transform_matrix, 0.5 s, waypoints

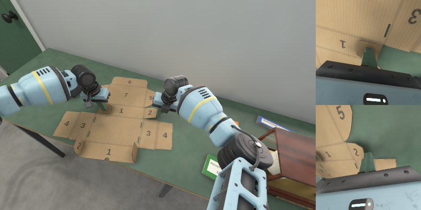R 536 -239 895, 3 25 -97, -8 -96 -25, 0. L 561 32 880, -2 -16 -99, 8 98 -16, 0. Base. Camera 138 -201 1500, 59 -4 -80, 2 -100 6
right matrix: 0.996 -0.080 0.027 0.536 -0.084 -0.965 0.249 -0.239 0.006 -0.250 -0.968 0.895; gripper: 0.000
left matrix: -0.996 0.084 -0.016 0.561 0.086 0.983 -0.162 0.032 0.003 -0.163 -0.987 0.880; gripper: 0.000
base: 0.000 0.000 0.000

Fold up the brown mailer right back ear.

right matrix: 0.997 -0.072 0.036 0.539 -0.080 -0.926 0.370 -0.205 0.007 -0.371 -0.928 0.917
left matrix: -0.996 0.086 -0.022 0.560 0.088 0.982 -0.169 0.031 0.007 -0.171 -0.985 0.876
base: -0.001 0.000 0.000
